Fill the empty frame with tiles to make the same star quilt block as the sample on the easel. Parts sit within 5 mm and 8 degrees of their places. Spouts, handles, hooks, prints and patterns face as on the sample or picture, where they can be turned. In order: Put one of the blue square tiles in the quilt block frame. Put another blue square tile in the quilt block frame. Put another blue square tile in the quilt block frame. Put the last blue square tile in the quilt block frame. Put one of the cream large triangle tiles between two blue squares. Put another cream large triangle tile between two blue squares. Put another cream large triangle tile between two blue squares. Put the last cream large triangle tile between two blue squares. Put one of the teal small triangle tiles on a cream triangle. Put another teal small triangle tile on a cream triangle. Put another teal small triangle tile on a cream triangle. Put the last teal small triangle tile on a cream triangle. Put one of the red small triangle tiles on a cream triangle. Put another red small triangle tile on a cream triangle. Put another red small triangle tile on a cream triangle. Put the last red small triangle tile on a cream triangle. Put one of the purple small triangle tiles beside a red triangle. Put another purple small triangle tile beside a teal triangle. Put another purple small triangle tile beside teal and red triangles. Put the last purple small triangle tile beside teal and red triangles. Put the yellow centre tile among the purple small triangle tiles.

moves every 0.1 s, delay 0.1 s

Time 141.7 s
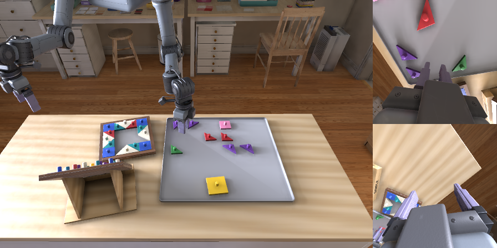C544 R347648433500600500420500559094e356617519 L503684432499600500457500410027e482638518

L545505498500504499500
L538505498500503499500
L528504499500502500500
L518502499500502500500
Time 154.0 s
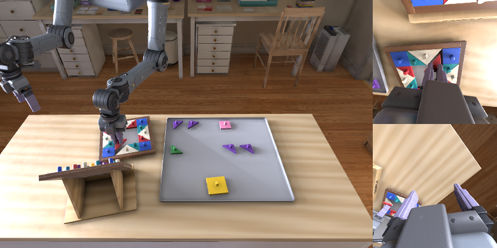C544 R347648433500600500420500559094e356617519 L429683415500600500400500505012e466635497

hold
hold
L500506501
L500512500
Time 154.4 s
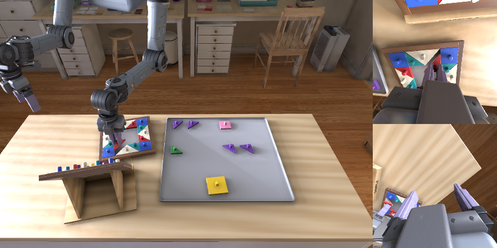C544 R347648433500600500420500559094e356617519 L429684414500600500400500506012e466635497

L501514500
L501512500
L500510499
L499507497
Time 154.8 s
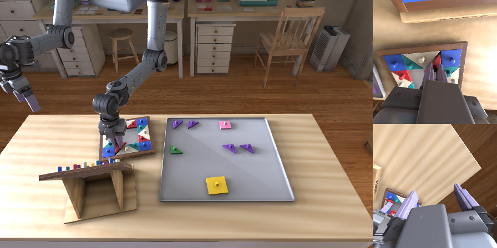C544 R347648433500600500420500559094e356617519 L429689414500600500400500505012e465635497

L499503496
L500502497500500500510
L500501498500500500508
hold
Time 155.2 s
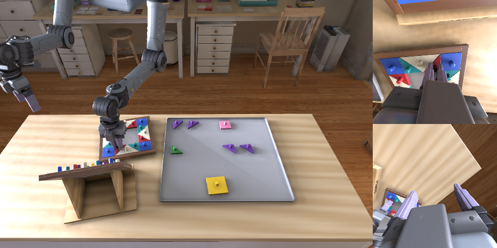C544 R347648433500600500420500559094e356617519 L429690413500600500400500505017e465635496

L500500500
hold
hold
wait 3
L500497500
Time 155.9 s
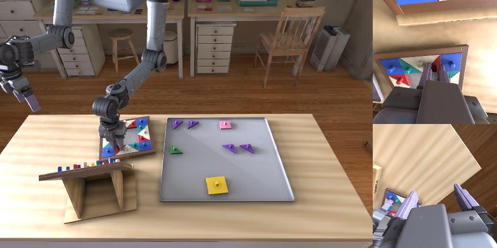C544 R347648433500600500420500559094e356617519 L429690413500600500400500505020e465635496

L501493500
L503490500
L506489500500499500507
L514489501500497500500
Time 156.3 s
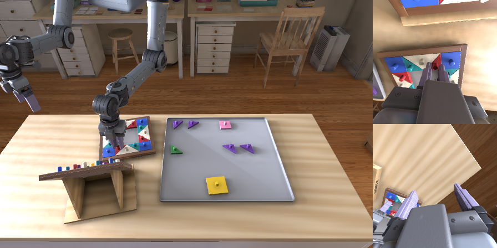C544 R347648433500600500420500559094e356617519 L431686413500600500400500504020e465635497

L523490501500495500500
L534493501500493500500
L542496501500491500500
L547499502500489500500
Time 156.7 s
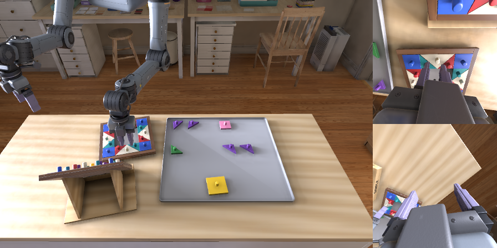C544 R347648433500600500420500559094e356617519 L445683413500600500400500494027e470636500

L549500502500487500500
L550500502500486500500
L551500502500487499500
L550500501500487499500
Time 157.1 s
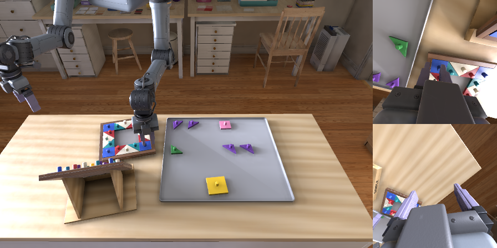C544 R347648433500600500420500559094e356617519 L467683414500600500403500474027e475637504

L550500501500486500500
L550500502500486500500
L550500502500487499500
L550500502500487499500
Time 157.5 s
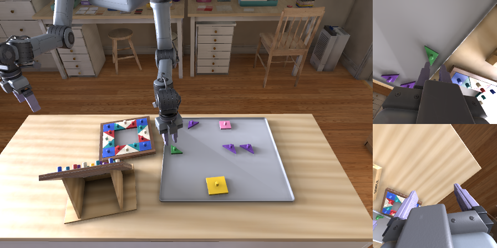C544 R347648433500600500420500559094e356617519 L489683415500600500411500454027e479637504

L550500501500487500500
L550500501500487500500
L550500502500486500500
L551502502500486499500
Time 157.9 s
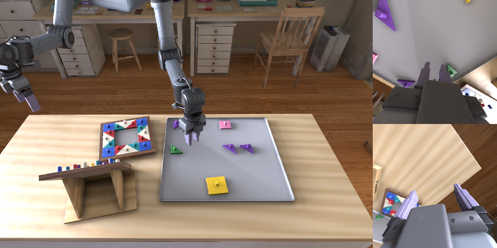C544 R347648433500600500420500559094e356617519 L512683415499600500422499437027e483636500

L550504502500487499500
L550504501500487500500
L549505502500487500500
L543505501500489499500
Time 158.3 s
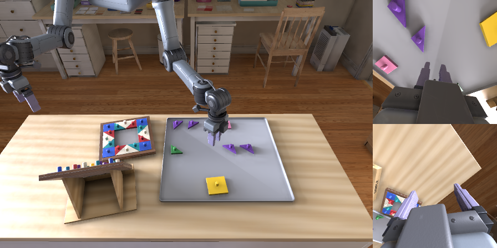C544 R347648433500600500420500559094e356617519 L534685416499600500437499422027e490633494

L536505501500491499500
L526504501500493500500
L517502501500495500500
L508501501
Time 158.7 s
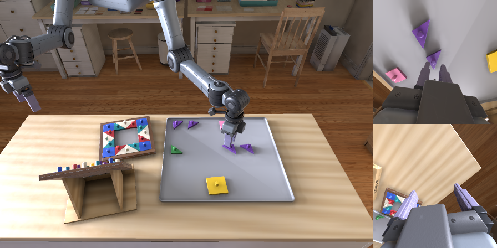C544 R347648433500600500420500559094e356617519 L547687416499600500446500416027e494630489

hold
hold
L500506500
L500511500
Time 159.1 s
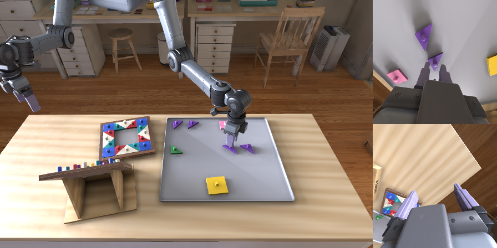C544 R347648433500600500420500559094e356617519 L547688416500600500446500416027e495630489

L499513500
L500511499500500500473
L500507499
L500503500
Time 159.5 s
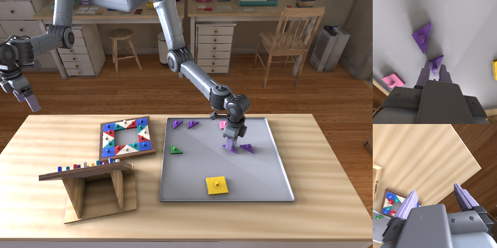C544 R347648433500600500420500559094e356617519 L547693416500600500446500416026e494630488

L500501500
hold
hold
L500500500
hold
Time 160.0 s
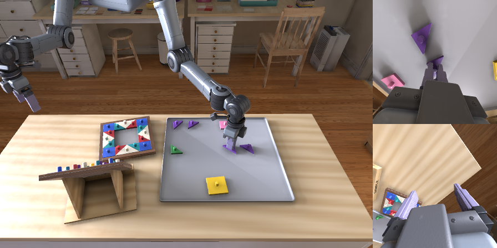C544 R347648433500600500420500559094e356617519 L547693416500600500446500416012e494630488

hold
L500494500
L498488500
L493484502
L485481504
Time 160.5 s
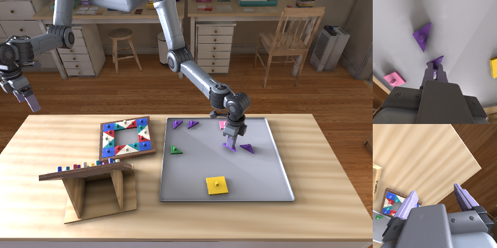C544 R347648433500600500420500559094e356617519 L545687417500600500446500416012e494631490

L474481506
L464484508500499500500
L455489510
L449494512501499500500
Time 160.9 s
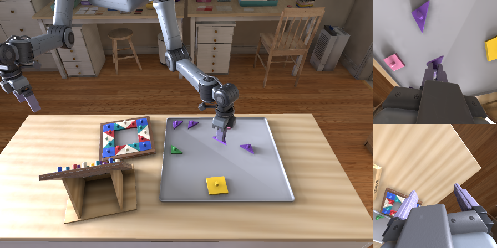C544 R347648433500600500420500559094e356617519 L528681420500600499447500415012e489635499

L447498512501498500500
L448499512500498501500
L448500512500498501500
L447501512500497501500
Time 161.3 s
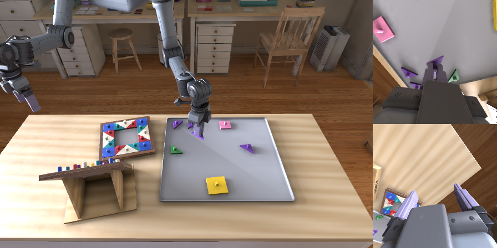C544 R347648433500600500420500559094e356617519 L504680426500600500450500413012e484637511

L447501512500497500500
L447500511500497500500
L448500511500498501500
L448500512500498501500
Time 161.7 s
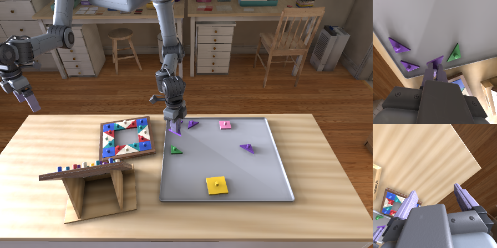C544 R347648433500600500420500559094e356617519 L481680432500600500454500411012e484638519

L447501512500498501500
L448502512500498500500
L448503511500498500500
L449503511501498501500
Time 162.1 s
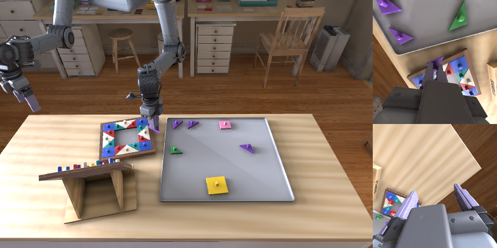C544 R347648433500600500420500559094e356617519 L460681437501600500456500410012e487637521

L453503510
L459503508500499500500
L470502506
L481501504
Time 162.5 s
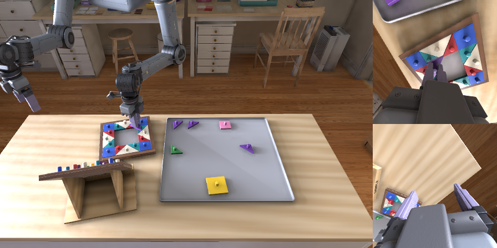C544 R347648433500600500420500559094e356617519 L442682441501600500458500409012e486638517

L490501502500500501500
hold
hold
hold
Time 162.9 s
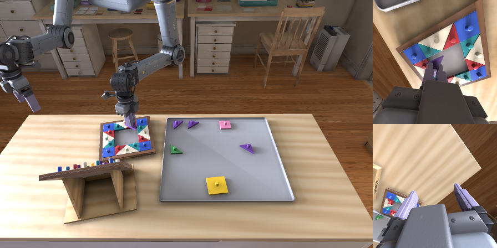C544 R347648433500600500420500559094e356617519 L440683441500600500458500409012e485638517

hold
L500506500
L500512500
L500514500
L501513500
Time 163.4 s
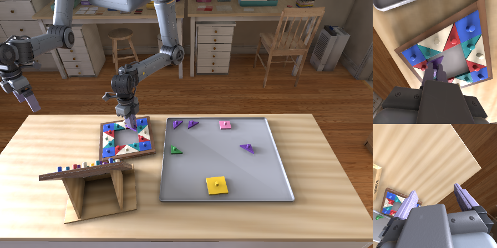C544 R347648433500600500420500559094e356617519 L440687441500600500458500409012e483638518

L501509501
L501506502
L501504502
L501502502500500500510
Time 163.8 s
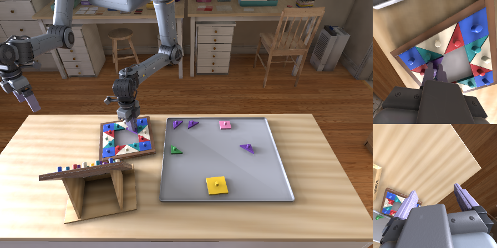C544 R347648433500600500420500559094e356617519 L440690442500600500458500409012e482638520

L501501501500499500508
hold
hold
hold
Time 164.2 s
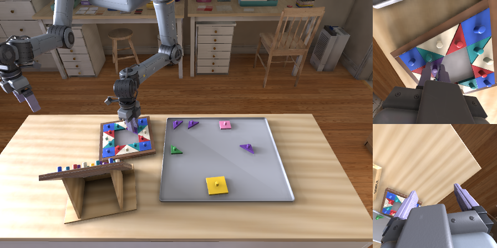C544 R347648433500600500420500559094e356617519 L440690442500600500459500409022e482638520

hold
hold
hold
L500496500
L500493500
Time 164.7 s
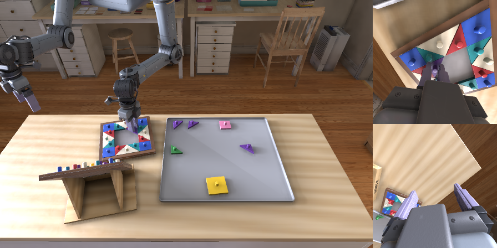C544 R347648433500600500420500559094e356617519 L440690442500600500459500409020e482638520

L503490500
L506489501500501500507
L516489503
L526491505500501500500
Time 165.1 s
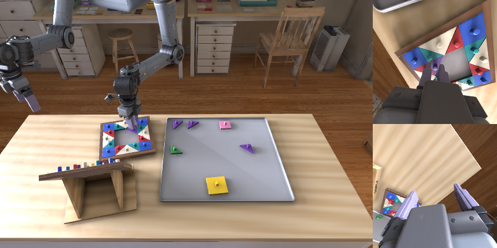C544 R347648433500600500420500559094e356617519 L444685443500600500458500409020e485638521

L537493507500502500500
L545496508500503500500
L550499509500503500500
L552501509500503499500
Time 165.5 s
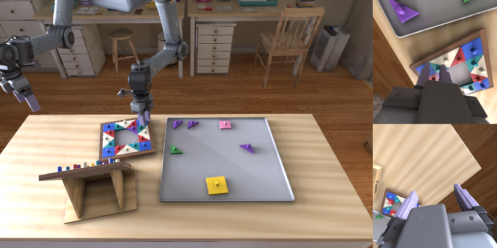C544 R347648433500600500420500559094e356617519 L463683446499600500454499411027e488637531

L553502509500504499500
L553504509500504500500
L552505509500504500500
L551506509500503499500
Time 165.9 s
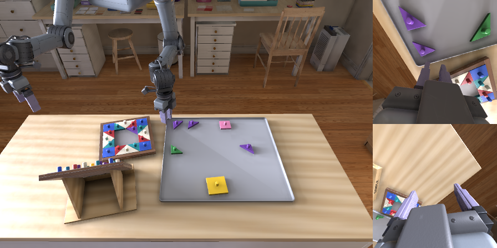C544 R347648433500600500420500559094e356617519 L484684449499600500450499413027e481636538

L547505508500503499500
L540505506
L529504504500502499500
L519503503
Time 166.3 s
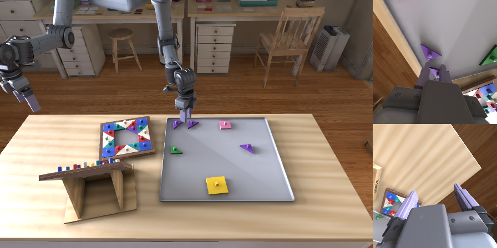C544 R347648433500600500420500559094e356617519 L503686453499600500447499415027e476636537

L509502502
hold
L500500499
hold
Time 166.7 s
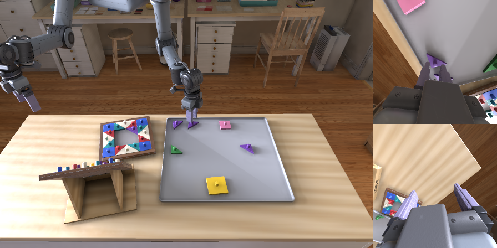C544 R347648433500600500420500559094e356617519 L507687453500600500446500416027e475637537

hold
hold
L500505500
L500511500
L499513500
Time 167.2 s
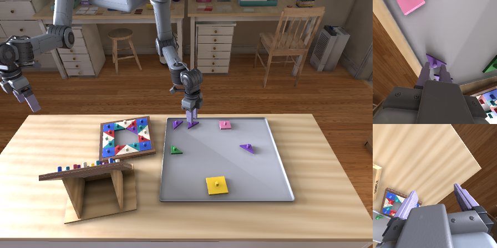C544 R347648433500600500420500559094e356617519 L507689453500600500446500416027e474637536

L499511500500500500473
L500507500
hold
L500501500
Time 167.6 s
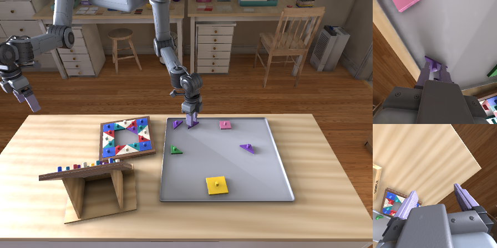C544 R347648433500600500420500559094e356617519 L507693453500600500446500416012e473637536

hold
hold
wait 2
L500495500
L499488500
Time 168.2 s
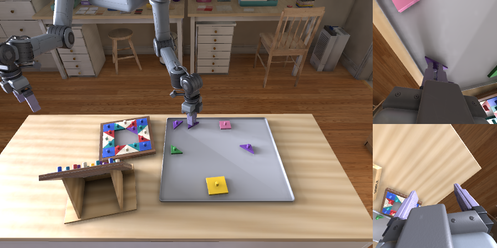C544 R347648433500600500420500559094e356617519 L507692453500600500446500416012e473637536

L494483498
L486481497500499500500
L474481495500498500500
L465483493501497501500
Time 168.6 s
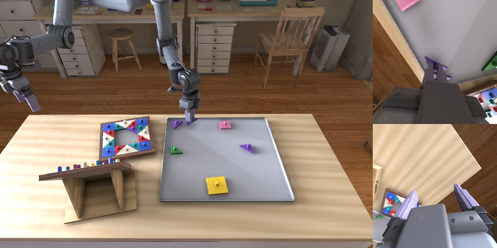C544 R347648433500600500420500559094e356617519 L502685452501600500447500415012e479636538

L456488491501496501500
L450493490500495500500
L448497490499494500500
L448499489499493501500
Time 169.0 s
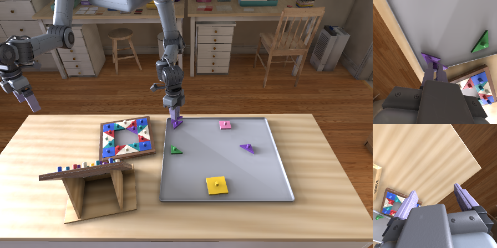C544 R347648433500600500420500559094e356617519 L482680449501600500452501412012e488636536

L447500489500493501500
L447501489500492501500
L447502489500492501500
L447502489500492501500
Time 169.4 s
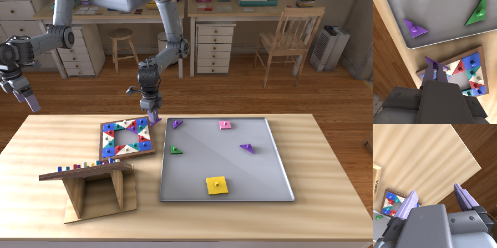C544 R347648433500600500420500559094e356617519 L459681444501600500463500407012e489637524

L448502489500493501500
L449502489500494501500
L453503490500495500500
L460503492500497500500
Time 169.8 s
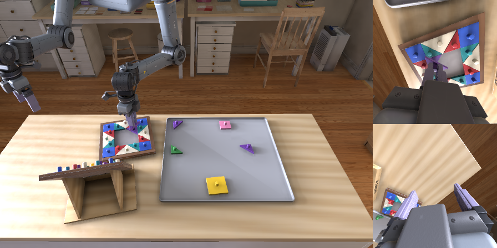C544 R347648433500600500420500559094e356617519 L436682440500600500473500404012e482638511

L471502494500498501500
L481501497500498501500
L491500499
hold
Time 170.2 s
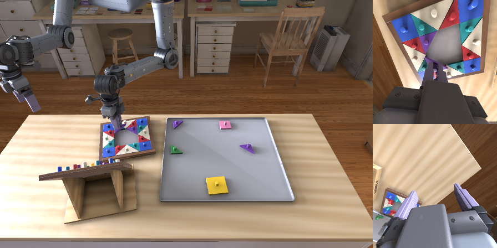C544 R347648433500600500420500559094e356617519 L424683438500600500476500403012e477637507

hold
L500506500
L500512500
L500514500
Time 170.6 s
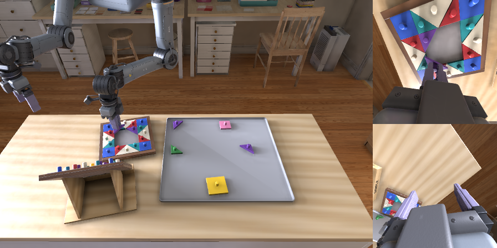C544 R347648433500600500420500559094e356617519 L424684438500600500476500403012e476638508

L500513500
L499510500
L499507501
L499504501
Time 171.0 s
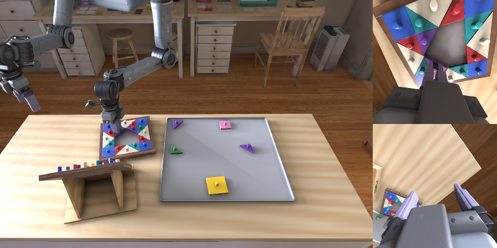C544 R347648433500600500420500559094e356617519 L423690438500600500476500403012e474638510

L499502502500500500510
L499501501500500500508
hold
hold
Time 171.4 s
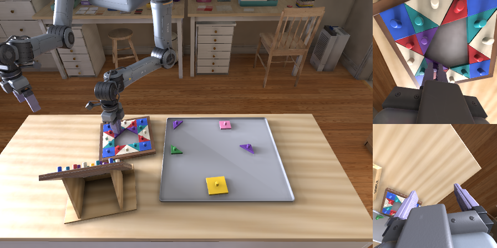C544 R347648433500600500420500559094e356617519 L423690438500600500476500403021e474638510

hold
hold
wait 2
L500496500
L500493501
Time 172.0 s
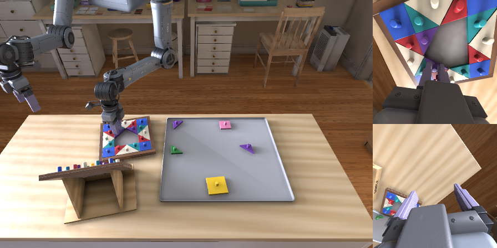C544 R347648433500600500420500559094e356617519 L423690438500600500476500403020e474638510

L503491501
L507489501500502500507
L516489503500505500500
L525490506500509500500
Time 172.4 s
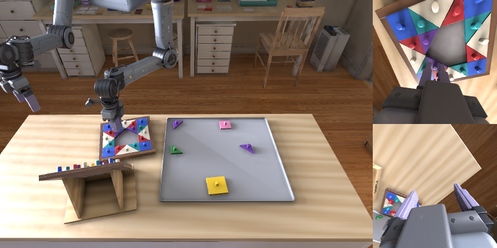C544 R347648433500600500420500559094e356617519 L427685439500600500472500404020e478638510

L536493509500513500500
L545497511500516500500
L550499513500517500500
L551500513500518500500
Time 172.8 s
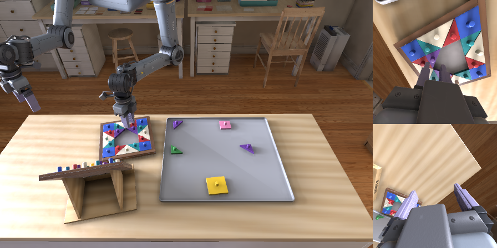C544 R347648433500600500420500559094e356617519 L446683443499600500451500413027e486638522

L552502512500518499500
L552504512500518499500
L552505512500518500500
L550506512500518500500
